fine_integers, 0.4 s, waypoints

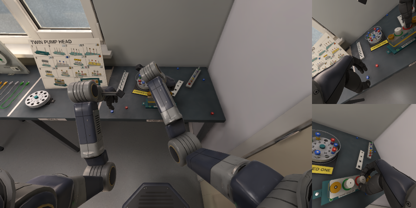R 601 -42 111, 0 0 -100, 75 -66 0, 17, tips 14 30 125, 24 63 126, 6 63 125, -10 40 60, -21 40 54. L 499 212 133, -1 0 -100, -100 0 1, 29, tips 15 -25 124, 24 -69 125, 6 -69 126, -10 -40 66, -22 -39 60. Base. Head 0 52. Camera 109 2 636, 61 0 -79, 0 -100 0
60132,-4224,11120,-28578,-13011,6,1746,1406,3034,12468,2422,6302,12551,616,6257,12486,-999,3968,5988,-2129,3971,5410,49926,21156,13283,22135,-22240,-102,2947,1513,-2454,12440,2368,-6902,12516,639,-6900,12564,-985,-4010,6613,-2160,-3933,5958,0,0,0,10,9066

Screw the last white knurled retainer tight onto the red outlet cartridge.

60177,-4282,11214,-28749,-12722,76,301,1596,3783,12320,2385,5960,12455,619,6000,12385,-993,4065,5803,-2129,4071,5210,49921,21128,13293,22136,-22244,-103,2945,1514,-2444,12439,2365,-6829,12518,635,-6821,12558,-990,-4013,6624,-2143,-3936,5966,5,3,3,16,9066
